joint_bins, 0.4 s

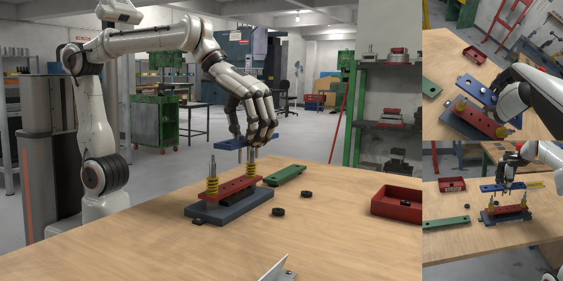R joints 1 -19 106 -12 63 -17, 535 35 1039, 3 8 -100, 100 -1 3, 41, tips 22 34 177, 30 97 179, 5 95 178, -18 93 173, -39 92 155. Torso joints 296. Base. Camera 905 -801 1202, -49 85 -19, 86 50 1

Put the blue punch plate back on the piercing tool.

140 112 145 138 129 112 50 128 128 128 128 128 128 128 128 128 128 128 128 128 128 128 128 128 128 128
